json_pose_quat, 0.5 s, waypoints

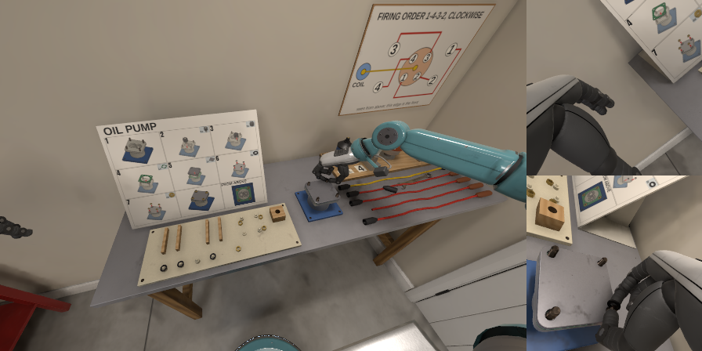R 510 -321 58, 0 0 -100, 65 76 0, 1, tips 18 34 106, 19 56 107, 7 44 68. L 398 410 151, 0 0 -100, -100 0 0, 96, tips 15 12 123, 21 -106 124, 4 -106 125. Base. Head -14 44. Camera 169 -20 481, 69 -18 -70, -25 -97 0
{"right": {"position": [0.510, -0.321, 0.058], "rotation": [0.002, -0.343, -0.939, -0.001], "gripper": 0.001, "thumb": [0.018, 0.034, 0.106], "index": [0.019, 0.056, 0.107], "middle": [0.007, 0.044, 0.068]}, "left": {"position": [0.398, 0.410, 0.151], "rotation": [0.000, -0.707, 0.707, 0.000], "gripper": 0.096, "thumb": [0.015, 0.012, 0.123], "index": [0.021, -0.106, 0.124], "middle": [0.004, -0.106, 0.125]}, "base": [0.000, 0.000, 0.000], "head": [-0.249, 0.775]}

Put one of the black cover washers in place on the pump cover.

{"right": {"gripper": 0.009, "thumb": [0.018, 0.029, 0.107], "index": [0.018, 0.065, 0.108], "middle": [0.007, 0.043, 0.073]}}
